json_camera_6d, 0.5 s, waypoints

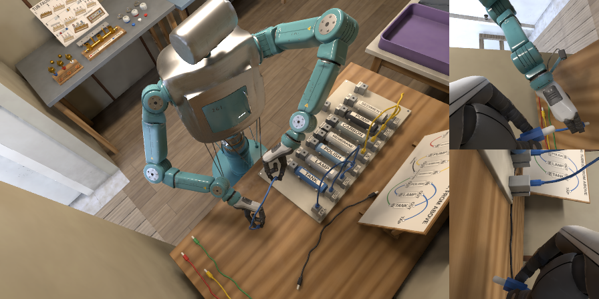R 135 308 1055, 27 93 24, 91 -17 -37, 2, tips 15 36 124, 16 61 125, 6 44 66. L 183 99 918, 18 91 37, 98 -12 -18, 2, tips 15 -35 124, 16 -60 125, 7 -45 62. Base. Camera 1147, -20 -46 -87
{"right": {"position": [0.135, 0.308, 1.055], "rotation": [0.308, -0.317, 0.897, 0.912, -0.172, -0.373], "gripper": 0.002, "thumb": [0.015, 0.036, 0.124], "index": [0.016, 0.061, 0.125], "middle": [0.006, 0.044, 0.066]}, "left": {"position": [0.183, 0.099, 0.918], "rotation": [0.120, -0.394, 0.911, 0.976, -0.123, -0.182], "gripper": 0.002, "thumb": [0.015, -0.035, 0.124], "index": [0.016, -0.060, 0.125], "middle": [0.007, -0.045, 0.062]}, "base": [0.000, 0.000, 0.000]}

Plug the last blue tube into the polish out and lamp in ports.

{"right": {"position": [0.117, 0.269, 1.022], "rotation": [0.079, -0.151, 0.985, 0.899, -0.416, -0.135], "gripper": 0.000, "thumb": [0.017, 0.051, 0.118], "index": [0.018, 0.045, 0.119], "middle": [0.006, 0.044, 0.063]}, "left": {"position": [0.231, 0.168, 0.969], "rotation": [0.048, -0.100, 0.994, 0.956, -0.283, -0.075], "gripper": 0.000, "thumb": [0.017, -0.051, 0.119], "index": [0.019, -0.045, 0.120], "middle": [0.006, -0.045, 0.063]}, "base": [0.000, 0.000, 0.000]}
